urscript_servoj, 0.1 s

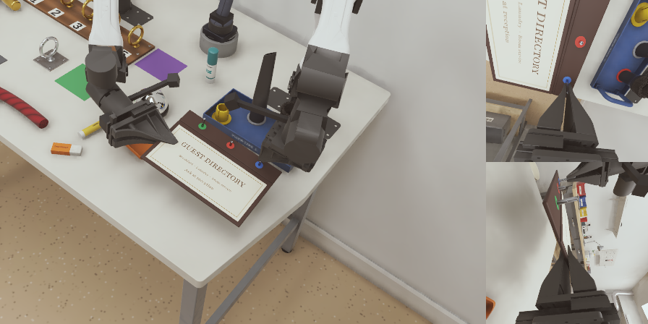R joints 41 45 95 -40 54 85, 418 193 107, 21 97 -13, 3 13 99, 4. L joints -23 8 97 79 84 75, 342 356 122, -2 -11 -99, -99 -14 4, 4. Camera 974 633 884, -59 -29 -75, -58 81 13
servoj([0.7179, 0.7904, 1.6503, -0.7032, 0.9421, 1.4750]) # right
rq_move(243) # right
servoj([-0.4001, 0.1391, 1.6956, 1.3737, 1.4747, 1.3107]) # left
rq_move(242) # left

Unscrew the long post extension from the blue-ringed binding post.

servoj([0.7180, 0.7904, 1.6502, -0.7113, 0.9423, 1.4818]) # right
rq_move(255) # right
servoj([-0.4008, 0.0721, 1.7513, 1.3846, 1.4799, 1.7221]) # left
rq_move(255) # left
